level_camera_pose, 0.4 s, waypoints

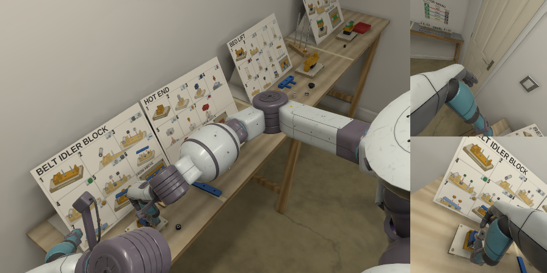R -187 947 717, 1 100 1, -69 0 72, 22, tips 24 29 133, 25 88 135, 9 54 92. L -288 594 347, -42 61 67, 74 -19 64, 119, tips 21 14 152, 30 -130 154, 6 -130 154. Base. Camera 1017, 0 65 76, 100 0 0
R453737429501600501431500572022t500500500i500500500m500500500 L428648337458561567574481564119t500500500i500500500m500500500 B500500500

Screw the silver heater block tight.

R453737430500600500400500498022t500499500
